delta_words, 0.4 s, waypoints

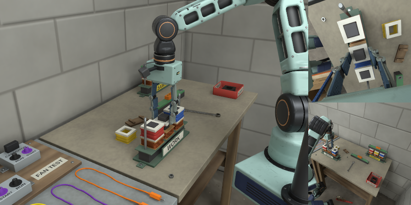R 30 412 832, 0 100 1, -85 0 53, 53. Base. Camera 530, 0 40 91, 100 0 0

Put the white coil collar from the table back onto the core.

R down 23 tipaway 0 close 5 B500500500
